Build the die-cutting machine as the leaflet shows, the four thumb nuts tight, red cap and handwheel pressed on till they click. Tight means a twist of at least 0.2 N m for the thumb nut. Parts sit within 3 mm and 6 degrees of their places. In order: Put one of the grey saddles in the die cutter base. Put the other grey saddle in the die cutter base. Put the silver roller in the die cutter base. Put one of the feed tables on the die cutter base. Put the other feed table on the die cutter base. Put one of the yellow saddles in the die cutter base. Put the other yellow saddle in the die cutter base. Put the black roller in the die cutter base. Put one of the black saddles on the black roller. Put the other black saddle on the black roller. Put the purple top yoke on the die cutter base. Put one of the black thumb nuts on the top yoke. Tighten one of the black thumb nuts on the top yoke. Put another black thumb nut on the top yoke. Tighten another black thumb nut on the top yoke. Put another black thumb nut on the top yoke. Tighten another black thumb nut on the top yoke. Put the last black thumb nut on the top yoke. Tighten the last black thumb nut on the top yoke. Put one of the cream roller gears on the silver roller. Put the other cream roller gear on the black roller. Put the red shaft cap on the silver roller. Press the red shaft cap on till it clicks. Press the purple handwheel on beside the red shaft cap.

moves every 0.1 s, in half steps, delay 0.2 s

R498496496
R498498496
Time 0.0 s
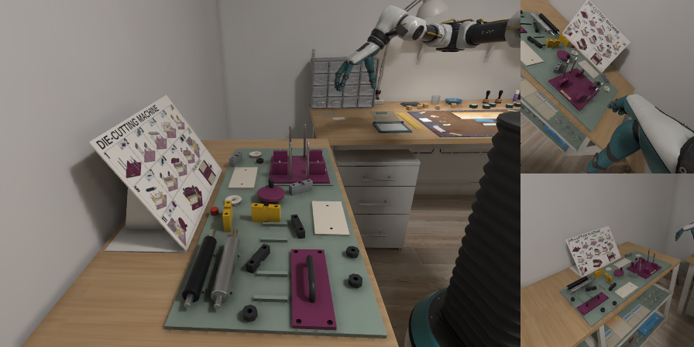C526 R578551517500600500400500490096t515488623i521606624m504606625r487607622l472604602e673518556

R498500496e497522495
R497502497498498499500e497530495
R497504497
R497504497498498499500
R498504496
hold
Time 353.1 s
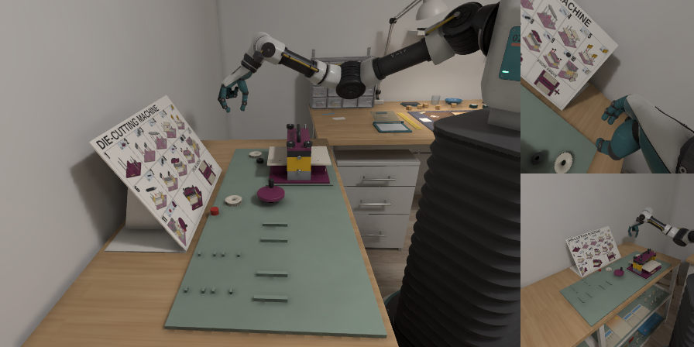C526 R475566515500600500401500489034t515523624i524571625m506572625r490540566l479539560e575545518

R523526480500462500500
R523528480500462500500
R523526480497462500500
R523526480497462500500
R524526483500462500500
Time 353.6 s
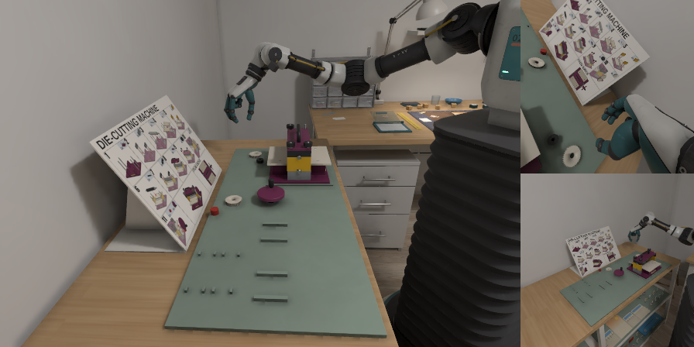C526 R481574510500600501411501455034t515523624i524571625m506572625r490540566l479539560e580544523

R525528482500462500500
R523528480500462500500
R523526480500462500500
R523526480500462500500
R525526479500462500500
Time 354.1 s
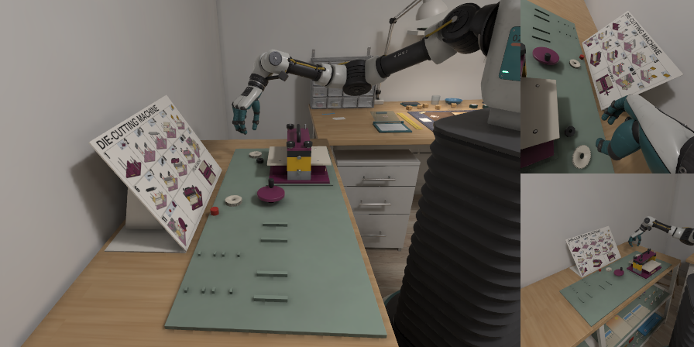C526 R487582506500600500432500427034t515523624i524571625m506572625r490540566l479539560e580545523

R523526480500464500500
R523526480500462500500
R522528482498462499500
R518528487500466500500
R514528488500470500500
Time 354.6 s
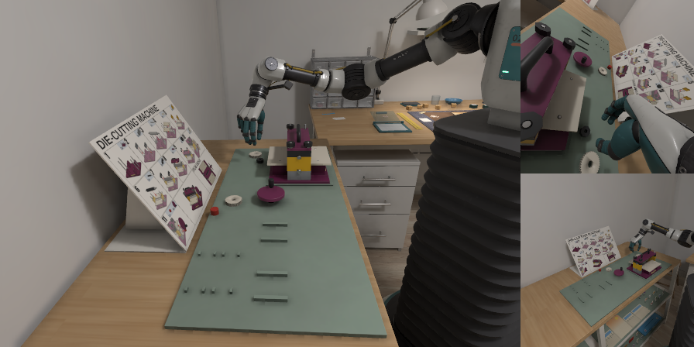C526 R492590501500600500461500408034t515523624i524571625m506572625r490540566l479539560e578548518

R511522493500478500500
R508514496500486500500
hold
R503498500501498498500
R503496500
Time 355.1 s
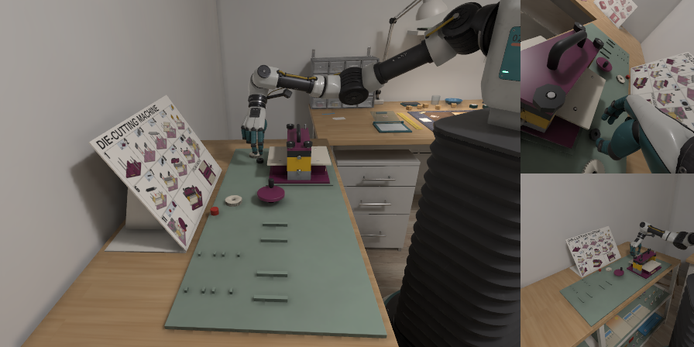C526 R494597499500600500481500402034t515523624i524571625m506572625r490540566l479539560e575550513

hold
hold
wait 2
R503502500
R503510500500500503500
R503522500
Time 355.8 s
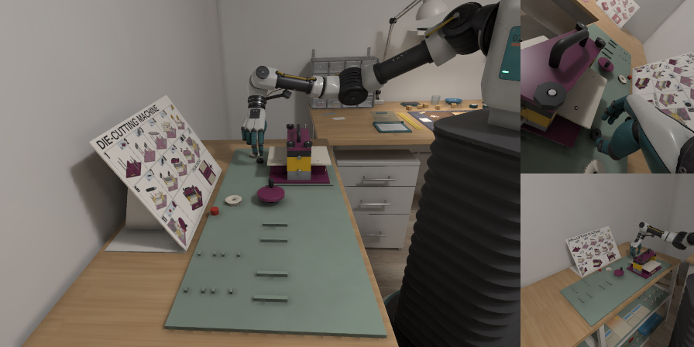C526 R494597499501600500482500402034t515523624i524571625m506572625r490540566l479539560e574550512

R504532501
R503532500500498500500
R503524500
R504514498
R504508498
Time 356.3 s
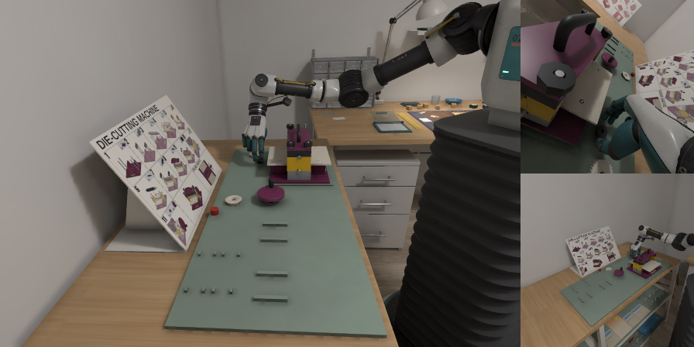C526 R494605499500600500483500402034t515523624i524571625m506572625r490540566l479539560e573551509

hold
R503496500
hold
hold
hold
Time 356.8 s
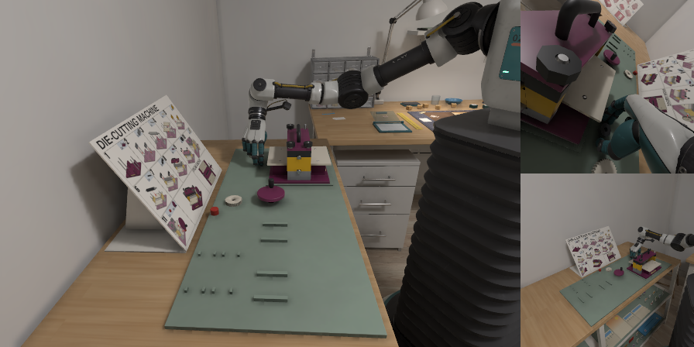C526 R494607499500600500483500402033t515523624i524571625m506572625r490540566l479539560e573551508

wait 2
Rt500506500i500495500m500495500
hold
Ri500494500m500495500
Rt500505500i500494500m500495500
Rt500505500i500494500m500495500
Rt500502500i500499500m500495500
Rt500504499i499497499m500499499
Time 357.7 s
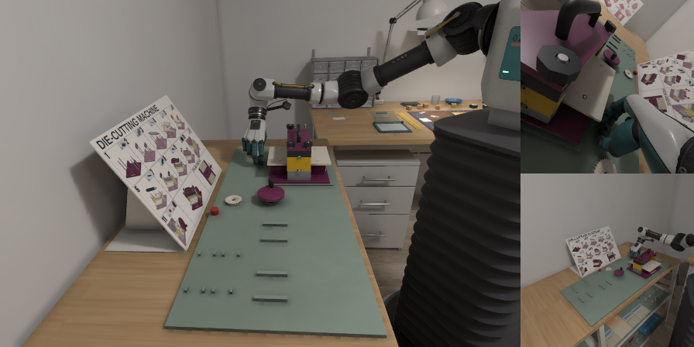C526 R494607500500600500483500402021t515528625i524564626m506564625r490540566l479539560e573551508

Rt501513496i499493498m500496498r500500498l500501498
Rt501520493i498490496m500492496r500500497l501500497
Ri498490497r500500497l501500497
R504490498t502518494i498489496m500491496r500500497l501501497
R506480499500502500500t502518494r500500497l501500497
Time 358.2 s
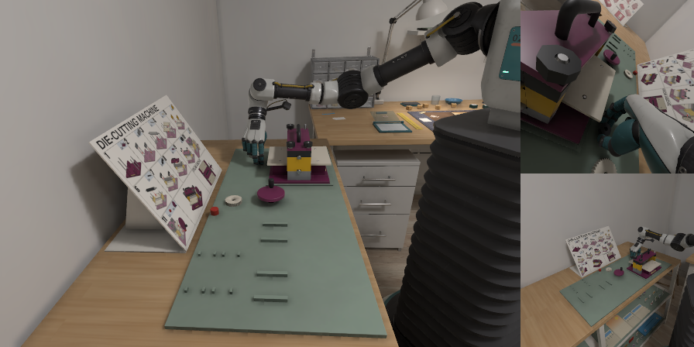C526 R494607499500600500483500402017t515531624i524562625m506563625r490540564l479539558e573551508

R505462497502506501500t502519494r500500497l500500498
R508442491500512503500i498489497r500500497l500500498
R512428482499520502500
R518426468500528500500t503520493m499490496r500501498l500501498
R525430453500534500500t503521493i498488496l500501498
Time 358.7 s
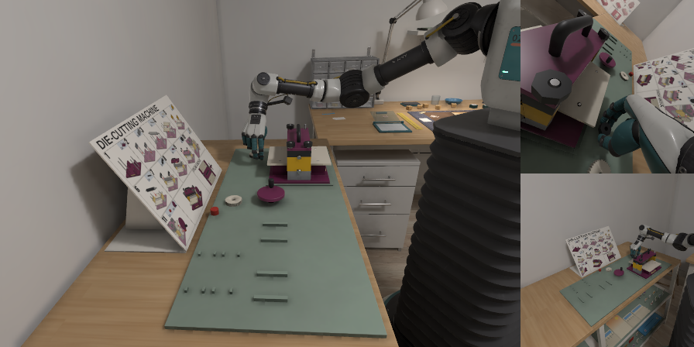C526 R495598498499600501476500403017t515531624i524562625m507563625r490540559l479540554e578551516

R529434441498536499500r500501498
R532440438498536499500r499501499l500501499
R531440435498538499500
R531440435497538500500
R530438437499538502500r500502499
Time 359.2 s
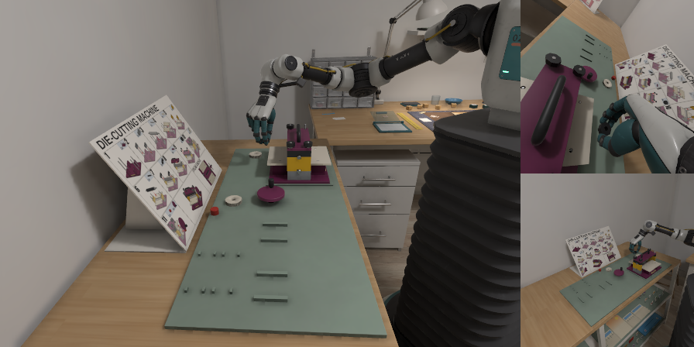C526 R501581485500600501448501415016t515531624i525562626m506562625r490541557l478541551e588546530

R529442441500536500500
R527446444498532499500
R519456454498526499500
R512470469500518500500
R509482482500510500500
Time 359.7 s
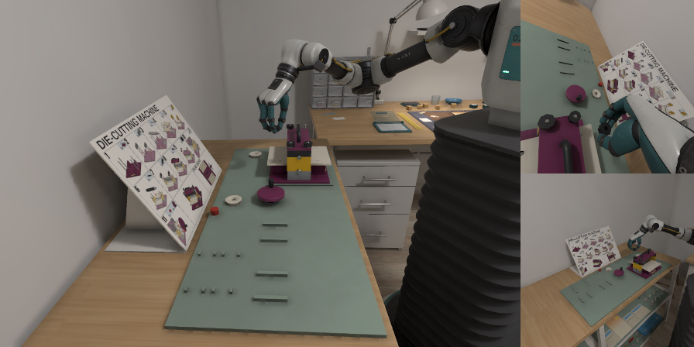C526 R509567470499600500424500435016t515531624i525562626m506562625r490543556l478541551e588549527

hold
R503496497
hold
hold
hold
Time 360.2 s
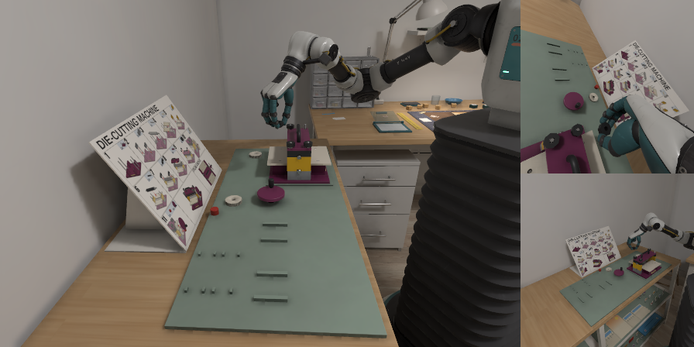C526 R510564467499600500420500441016t515531624i525562626m506562625r490543556l478541551e587552524

hold
R500498497
hold
hold
hold
B501500497
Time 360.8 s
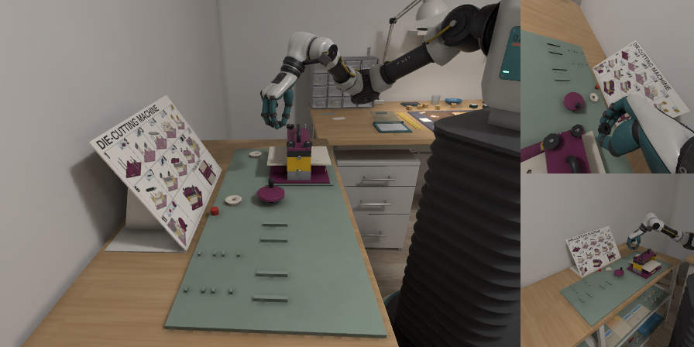C526 R509564467500600500420500441016t515531624i525562626m506562625r490543556l478541551e587553523

B502501486
B505503472
B508504458
B510505446
B511506435
B512507429
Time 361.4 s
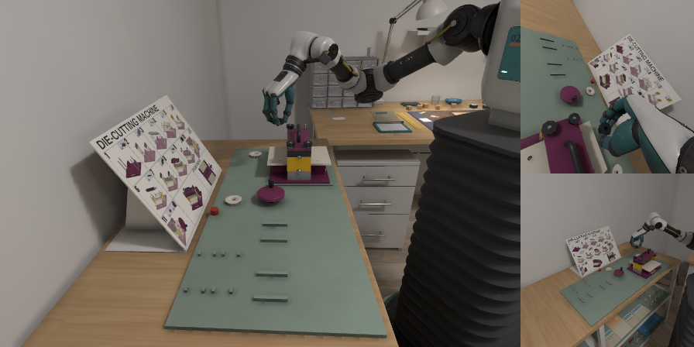C526 R512564479500600500414500448016t515531624i525562626m506562625r490543556l478541551e596553528

B513507426
B513506428
B513506431
B512506437
B509505447
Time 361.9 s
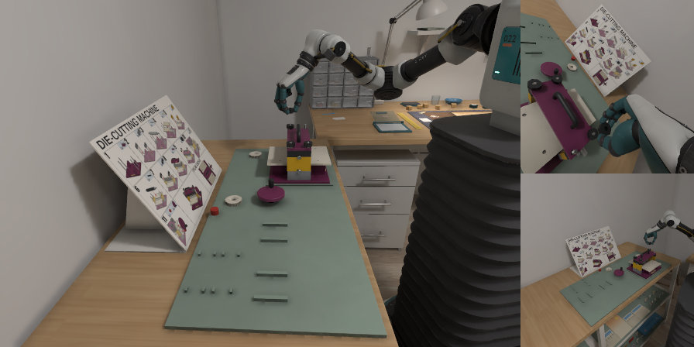C526 R524564509500600500404500473016t515531624i525562626m506562625r490543556l478541551e618552536

B507503460
Ri497487495 B505502474
R501496498
hold
hold
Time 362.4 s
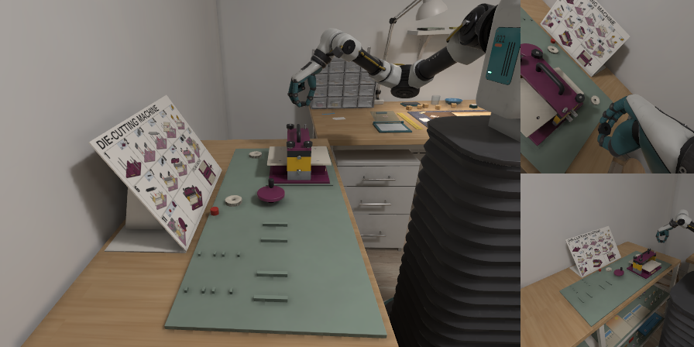C526 R535564526500600500401500488016t515531624i524561625m506562625r490543556l478541551e630552537

hold
R500498490500504500500
R499500482500510500500
R497502469499518502500
R497504456499526502500
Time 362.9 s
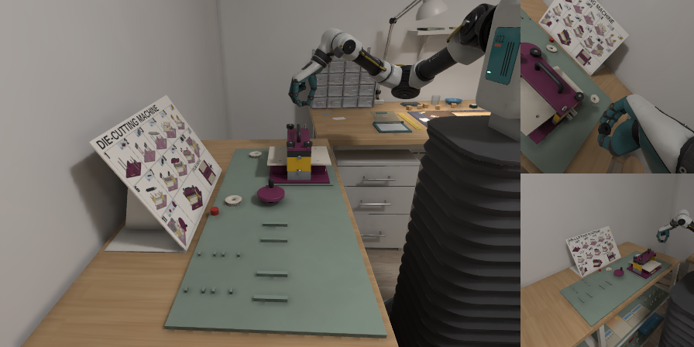C526 R534565525500600500401500490016t515530624i524561625m506562625r490543556l478541551e628555535

R497506446499532502500
R496506441498536499500
R495506439498536499500
R496506441497536500500
R499508448500532500500
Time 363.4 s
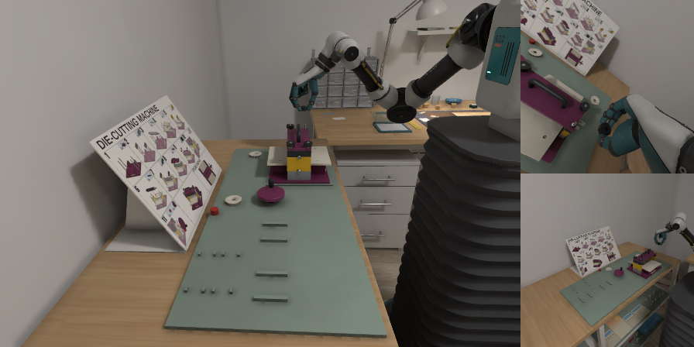C526 R533567512499600498401499516016t515530624i524561625m506562625r490543556l478541551e614575507

R501510457500524500500
R500508472500516500500
R501506486501508498500
R502500494501504498500
R503498497
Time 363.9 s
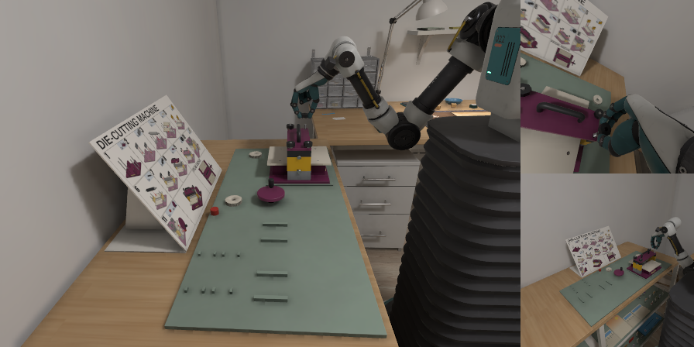C526 R533569502497600497408499538016t515530624i524561625m506562625r490543556l478541551e607581482

hold
hold
hold
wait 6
R503496500
hold
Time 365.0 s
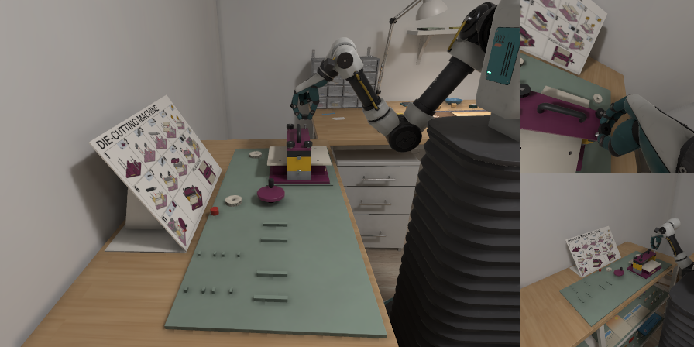C526 R533570502498600497408499539016t515530624i524561625m506562625r490543556l478541551e606581481

hold
hold
R503504500
R504512501
R504516501501500498500
R503514500
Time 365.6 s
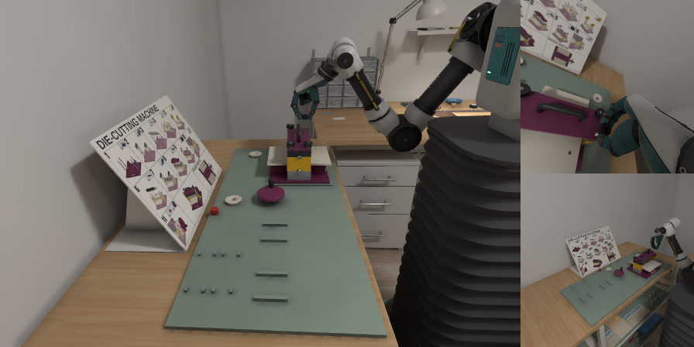C526 R533571502498600497408499539016t515530624i524561625m506562625r490543556l478541551e608582482

R501512498
R501510498
R503506497
R503504497
hold
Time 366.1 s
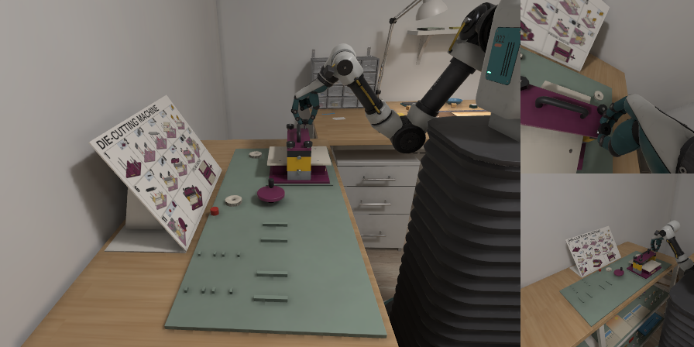C526 R533575503499600498408500539016t515530624i524561625m506562625r490543556l478541551e611583482

hold
Rt503521493m500492497
hold
hold
R501500498
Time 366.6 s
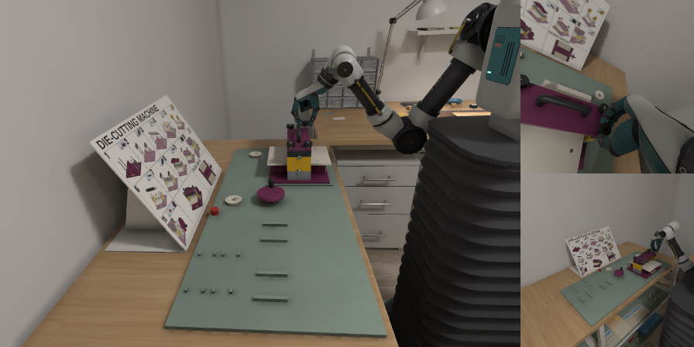C526 R533576502499600498408500539016t515530624i524561625m506562625r490543556l478541551e611583482

R501502498
R501504498
R503504497500504500500
R503502497500528500500
R501498498498556499500
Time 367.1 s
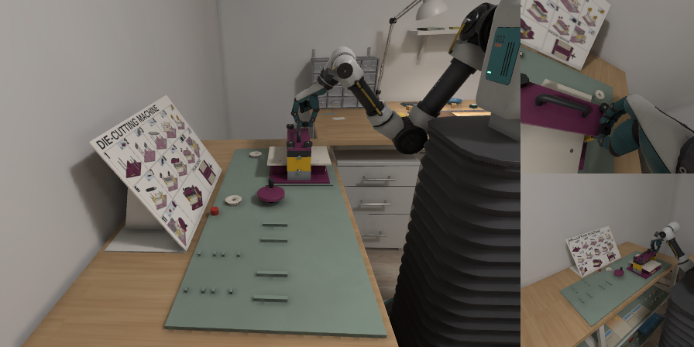C526 R533577503499600498408500539016t516530624i524562625m506562625r490543556l478541551e612584481

R501498498500570497500
R503498497500572497500
R503498497500572497500
R501498498500566497500
R503498497501542498500
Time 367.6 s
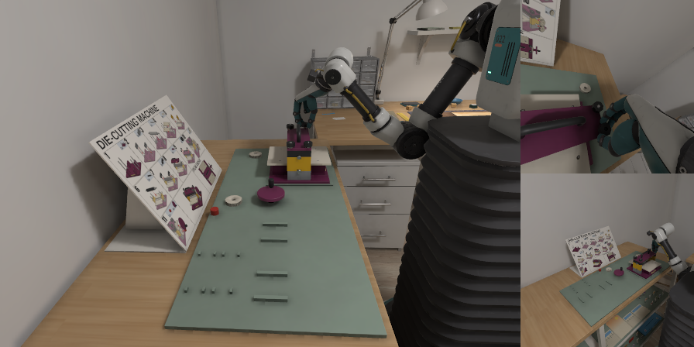C526 R533577502498600497440501580016t515531624i524562625m506562625r490543556l478541551e604581465

hold
hold
hold
Rt501511497i499493498m500496498
Rt499500500i500499500m500499500
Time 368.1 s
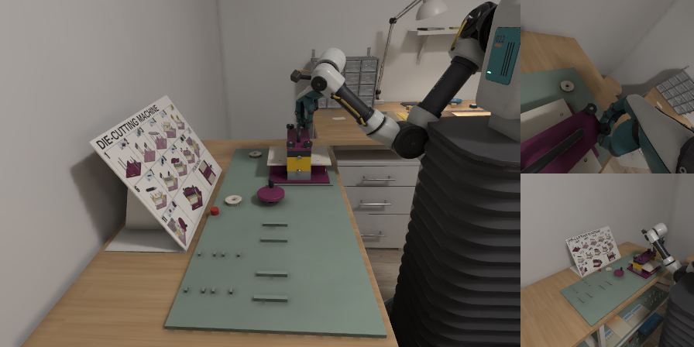C526 R533577502499600498462501592018t515530624i525562625m506563625r490543556l478541551e601579462

Rt500498500i500502500m500502500
Rt500496500i500504500m500504500
Rt500495500i499507500m500506500r500499502l500499502
Ri499507500m500506500r500500504l500499504
R501496498t500498500i499503500m500503500r500499503l500499503
Rr500498506l501499505
R501494498
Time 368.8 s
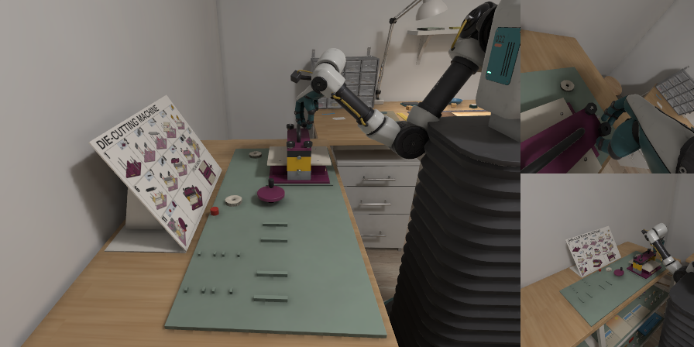C526 R534577502499600498462502592031t515524624i524570625m506570625r490542559l478540554e601579462

R501492498504500498500r500499505l501499504
R501490498r500500502l500500502
Rr500500502l500500501
Rr500500501
hold
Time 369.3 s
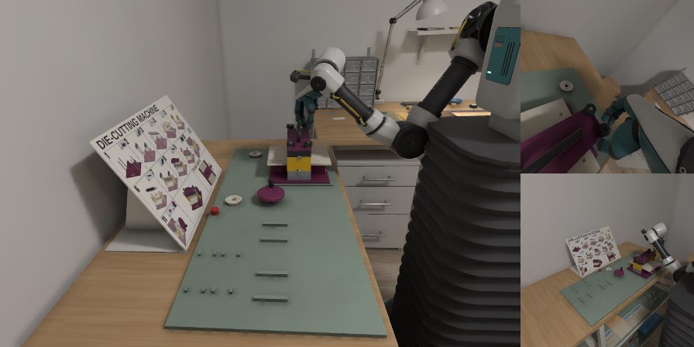C526 R533576503500600500462500592030t515524624i523569625m506570625r490540566l479539559e601579461

hold
R488498506
R473498514
R472498522
R481498523t501504500
R494498526502500501500t501508499
R506498528t499511499
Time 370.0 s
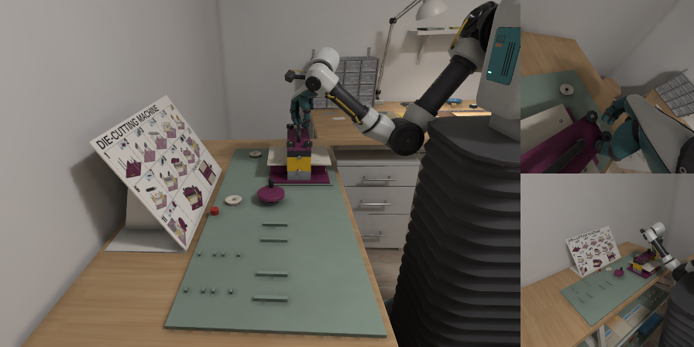C526 R529576505500600499462501592037t516517625i523569625m506570625r490540566l479539559e598577466

R521498525t496512498
R530498517t492512498
R536498503t489506499
R534498486t489498500
R524498473t493495501
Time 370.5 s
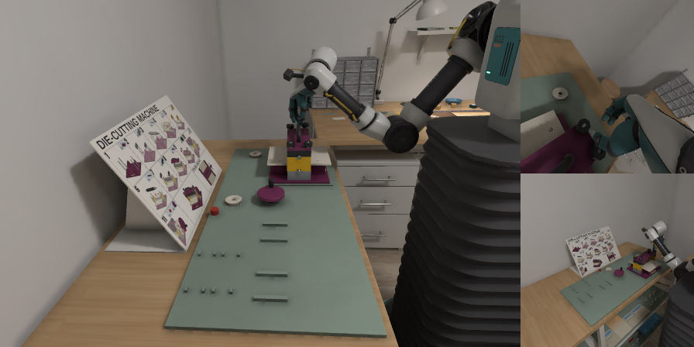C526 R531576512499600500462500593022t519533623i523569625m506570625r490540566l479539559e600579472

R509498469t496494501
R494498472t502495501
R483500476t505495501
R476498486t508496501
R471496495t509498501
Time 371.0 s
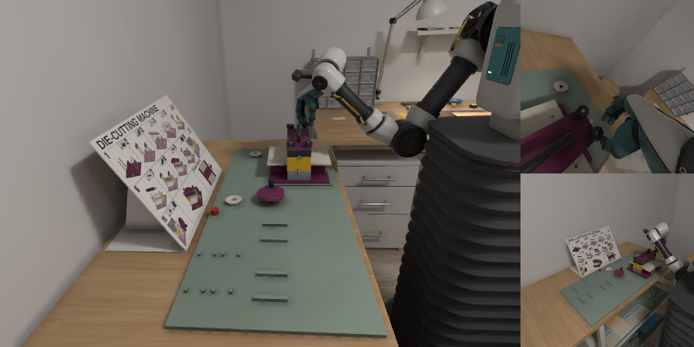C526 R534576506500600500462500592028t508526624i523569625m506570625r490540566l479539559e601579464

R472496509t510502500
R478498521t508505500
R492498527t505508499
R506496528t501509499
R520496523t498509499
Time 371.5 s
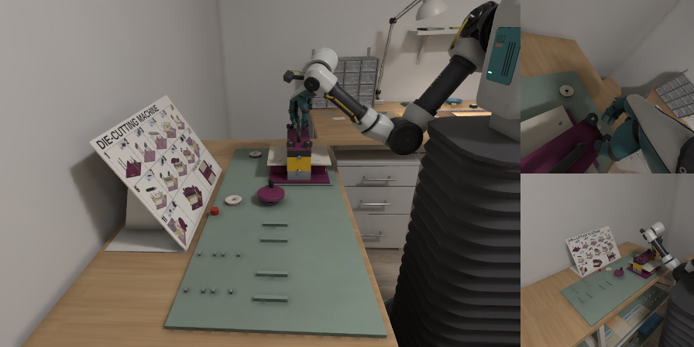C526 R528577507500600500462500592036t520518625i523569625m506570625r490540566l479539559e598577467

R529496515t495507499
R536498503
R534498489t490497501
R524500476t489492502
R511500468t490488502
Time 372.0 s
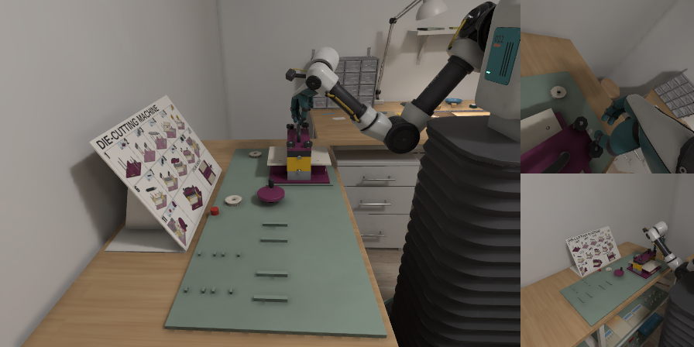C526 R533576511499600500462500593019t522535622i523569625m506570625r490540566l479539559e601579471

R496500466t494486502
R484500472t499487502
R475498483t503490502
R471498497t506494501
R476498511t505499501
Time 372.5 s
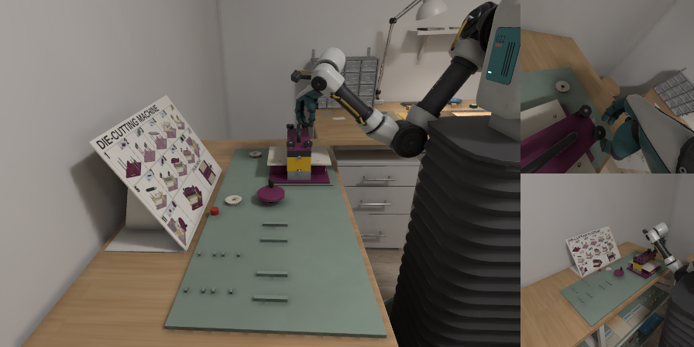C526 R533577505500600500462500592033t508521624i523569625m506570625r490540566l479539559e600579464

R484496520t505503500
R496496525t505508500
R506498528t503512499
R520498523t500515499
R530498517t495517498
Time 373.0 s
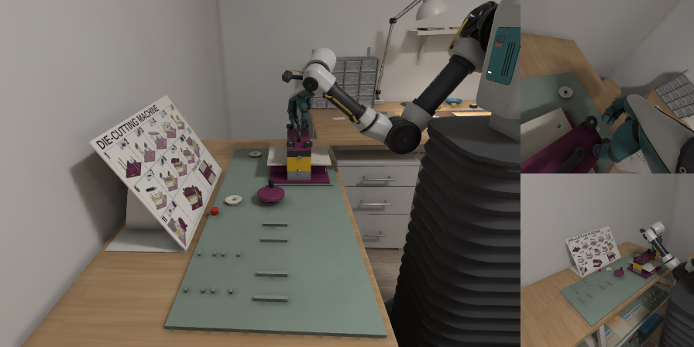C526 R528577508500600499462500592043t519512626i523569625m506570625r490540566l479539559e598577469

R536498506t490514498
R538498494t485509498
R532496479t484499500
R515498468t488493501
R495500468t493492501
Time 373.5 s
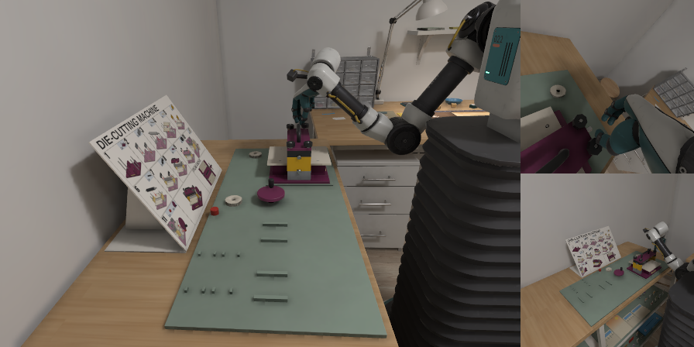C526 R534577510499600500463500593018t518536622i523569625m506570625r490540566l479539559e602580469

R481500472t498491502
R474498484t502493502
R473498496t506494502
R475498508t510499501
R479498519t512504501
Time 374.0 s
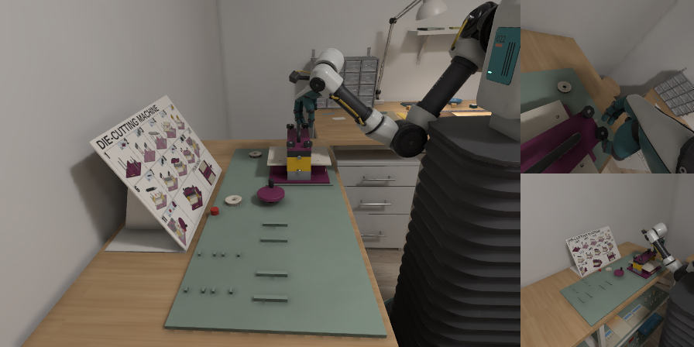C526 R532577505500600500462500592033t504521624i523569625m506570625r490540566l479539559e600578464

R490498528t512509500
R503498531t508514499
R517496527t502516498
R529496518t497516498
R537496504
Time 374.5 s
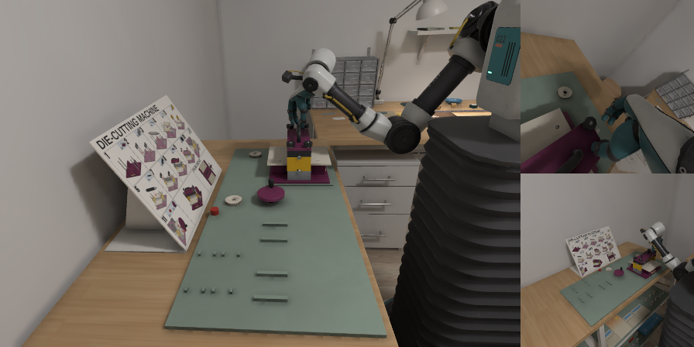C526 R528577509500600500462500592035t524520625i523569625m506570625r490540566l479539559e599578470

R536496490t489503500
R524498476t490496501
R512498469t490492502
R498500468t494488502
R487500469t498485503
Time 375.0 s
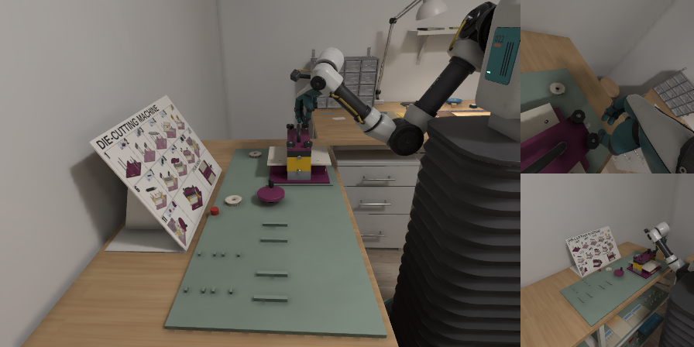C526 R535577509499600500462500593017t515538621i523569625m506570625r490540566l479539559e602580467

R490500474t503486503
R499498479t507490502
Rt507496501
R504496495t503502500
Rt502504500
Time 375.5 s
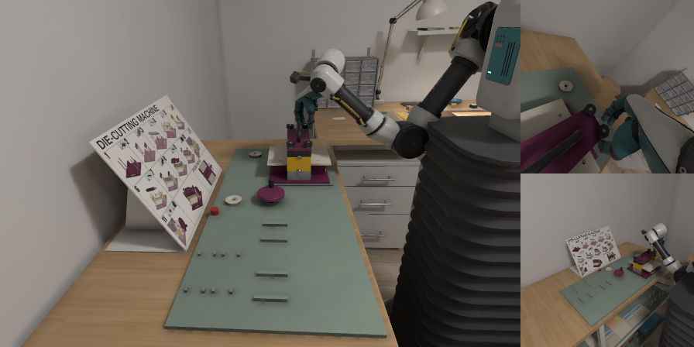C526 R533577502500600500462500592034t512520625i523569625m506570625r490540566l479539559e602579461

hold
hold
hold
R485498506
R473498514
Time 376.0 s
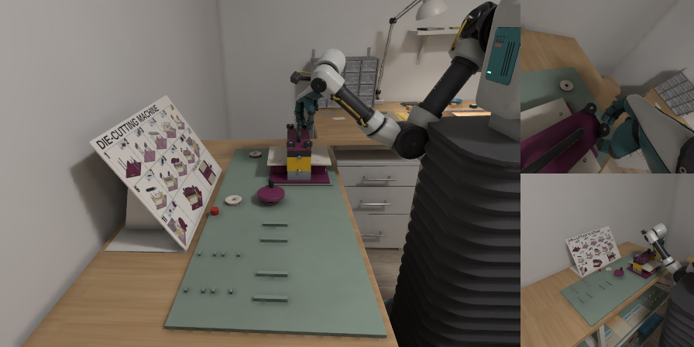C526 R534577503500600500462500592031t515524625i523569625m506570625r490540566l479539559e602579461

R472498522
R481498523t500504499
R494496526t500508499
R507496529t498511498
R521496525t496511498
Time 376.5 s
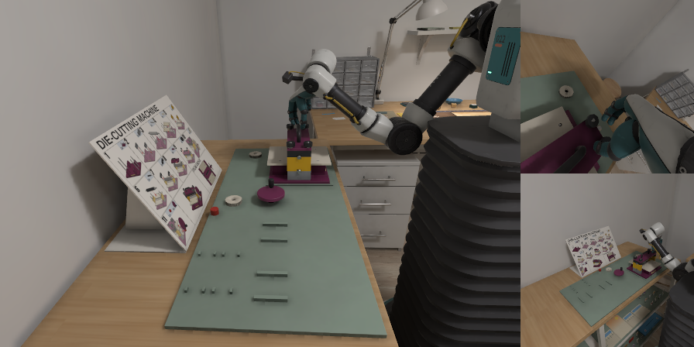C526 R528577507500600500462500592037t519517625i523569625m506570625r490540566l479539559e598577468

R532498515t491510498
R537498502t489504499
R536498488t490497500
R530498473t494494501
R520498465t501494501
